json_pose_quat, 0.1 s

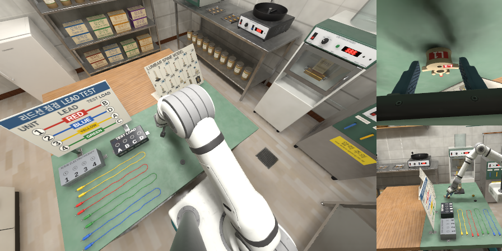R 160 636 36, 39 36 -85, -67 74 0, 61. Base. Head 52 60. Camera -35 203 754, 31 40 -86, 79 -61 0
{"arm": {"position": [0.160, 0.636, 0.036], "rotation": [0.255, -0.347, 0.897, 0.101], "gripper": 0.061}, "base": [0.000, 0.000, 0.000], "head": [0.909, 1.040]}

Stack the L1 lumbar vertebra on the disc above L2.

{"arm": {"position": [0.165, 0.640, 0.021], "rotation": [0.249, -0.347, 0.899, 0.099]}, "head": [0.907, 1.040]}
